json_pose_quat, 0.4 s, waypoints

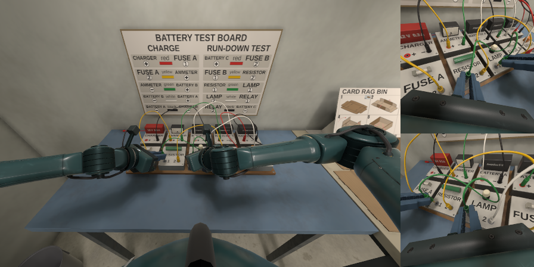R 466 23 91, 67 38 -64, 49 -87 -1, 10. L 466 151 89, 64 -46 -61, -58 -81 0, 10. Base. Head 0 38. Camera 116 0 470, 79 0 -62, 0 -100 0
{"right": {"position": [0.466, 0.023, 0.091], "rotation": [0.110, -0.876, -0.227, -0.412], "gripper": 0.010}, "left": {"position": [0.466, 0.151, 0.089], "rotation": [0.134, 0.856, -0.273, 0.418], "gripper": 0.010}, "base": [0.000, 0.000, 0.000], "head": [0.002, 0.664]}

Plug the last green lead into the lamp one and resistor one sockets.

{"right": {"position": [0.465, 0.022, 0.075], "rotation": [0.110, -0.875, -0.227, -0.413], "gripper": 0.000}, "left": {"position": [0.466, 0.151, 0.072], "gripper": 0.000}, "head": [0.001, 0.662]}
